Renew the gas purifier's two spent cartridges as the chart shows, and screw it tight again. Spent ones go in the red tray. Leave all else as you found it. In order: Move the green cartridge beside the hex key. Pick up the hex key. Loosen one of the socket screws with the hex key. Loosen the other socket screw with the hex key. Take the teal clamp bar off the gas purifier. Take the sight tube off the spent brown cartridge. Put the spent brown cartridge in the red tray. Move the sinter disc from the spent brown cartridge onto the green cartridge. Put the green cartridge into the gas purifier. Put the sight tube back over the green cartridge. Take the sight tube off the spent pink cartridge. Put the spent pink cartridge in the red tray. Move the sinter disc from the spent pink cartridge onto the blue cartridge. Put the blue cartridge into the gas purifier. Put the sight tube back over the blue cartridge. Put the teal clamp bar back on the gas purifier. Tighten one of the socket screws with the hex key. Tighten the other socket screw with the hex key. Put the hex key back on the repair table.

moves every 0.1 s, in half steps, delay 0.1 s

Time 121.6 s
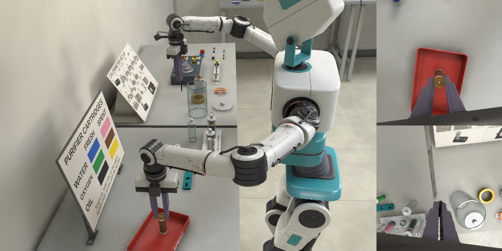C534 R476690630500600500533500594004e546639651 L464731461500600500600500491023e529650425

L502460526
L506454553e485472519
L506458578
L509468595
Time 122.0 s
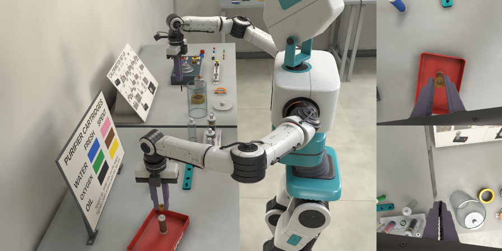C534 R476690630500600500533500594004e546639651 L465722469499600500600501491023e527645429

L509478602
L511484603
L510486605
L510488605e463476562
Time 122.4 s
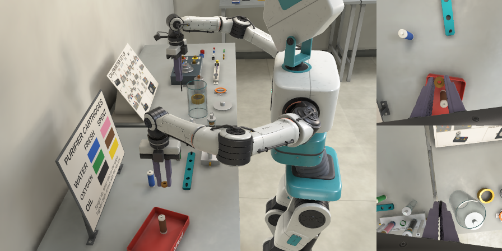C534 R476690630500600500533500594004e546639651 L467718488500600500600500491023e520642436

L510492605e464476567
L510494605
L508496604
L508500604
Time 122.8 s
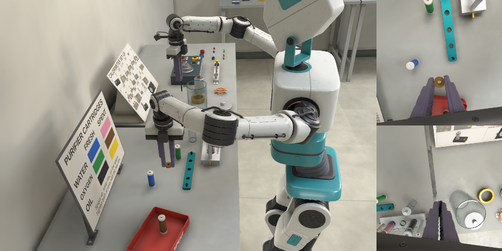C534 R476690630500600500533500594004e546639651 L469716514500600500600500491023e510637455

L510502605
L510504605
L510508605e483498588
L509514602
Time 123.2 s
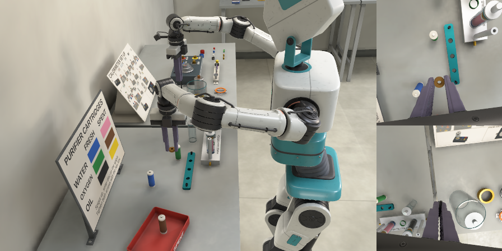C534 R476690630500600500533500594004e546639651 L471716535500600500600500491023e505637469

L509522595
L507528585
L504530556
L502528526
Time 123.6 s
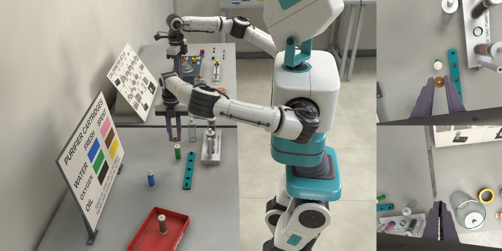C534 R476690630500600500533500594004e546639651 L473721557500600500600500491023e503641491

L501518507
hold
L500500500
hold
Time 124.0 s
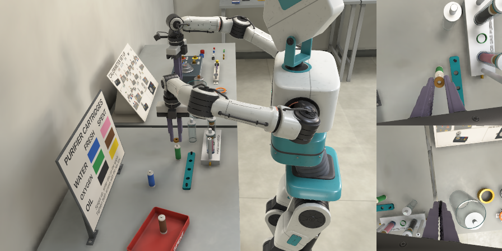C534 R476690630500600500533500594004e546639651 L473725559500600500600500491023e502642492

L500502500
L501516503
L503532506
L502530505
L499518502
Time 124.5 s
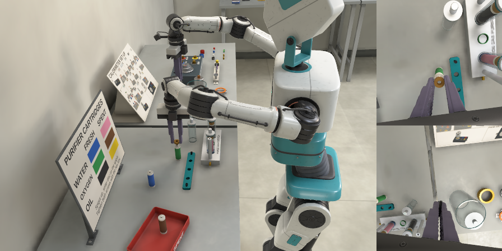C534 R476690630500600500533500594004e546639651 L473729560500600500600500491023e502645493

L500512500
L500512500
L500508500
hold
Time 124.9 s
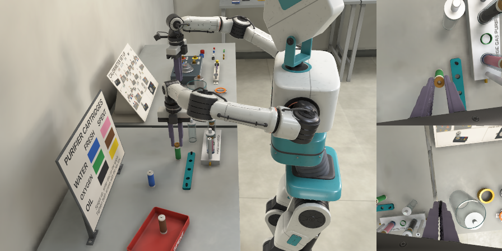C534 R476690630500600500533500594004e546639651 L473732560500600500600500491023e502646493

hold
L500500500500500500510
L500500500500500500509
hold
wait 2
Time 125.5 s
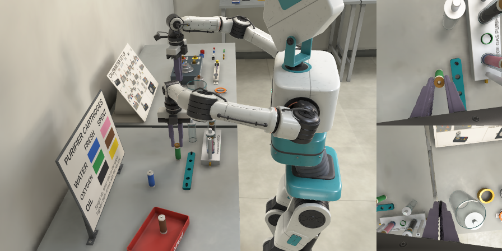C534 R476690630500600500533500594004e546639651 L473732560500600500600500491032e502646493

hold
L500510500
L500528500
L499534497
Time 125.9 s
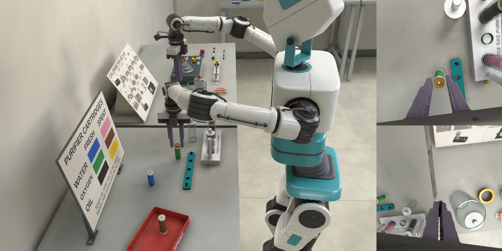C534 R476690630500600500533500594004e546639651 L473734560500600500600500491032e502646493

L499526497
L500514500
hold
hold
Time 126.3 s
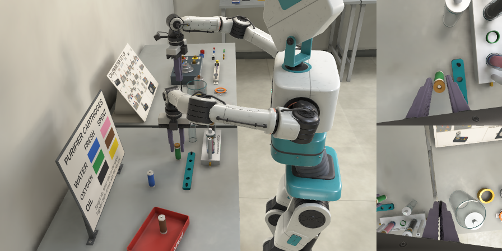C534 R476690630500600500533500594004e546639651 L473739560500600500600500491032e501649494

L500500500500500500485
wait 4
L500500500500500500491
hold
hold
L502474501
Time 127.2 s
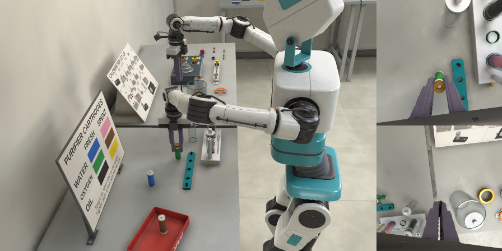C534 R476690630500600500533500594004e546639651 L473739560500600500600500491023e501649494

L505448507
L522442527e509464516
L542450545e512466533
L563468561e513476543
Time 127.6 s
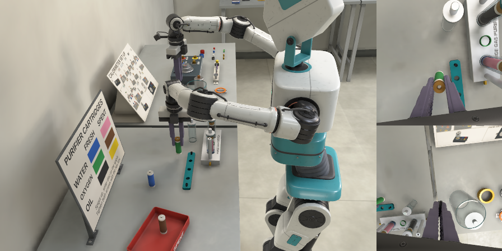C534 R476690630500600500533500594004e546638651 L476729564500600500600500491023e503643497

L579486564e515482549
L592500553
L598504538
L593504517
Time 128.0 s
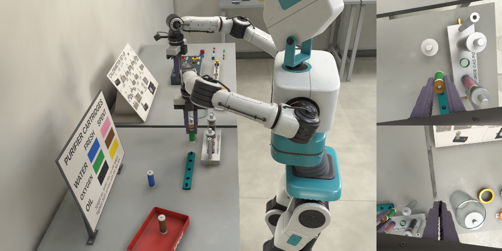C534 R476690630500600500533500594004e546639651 L494726576499600500600501491023e506639505

L581506500
L553516494
L526526498
L509526500
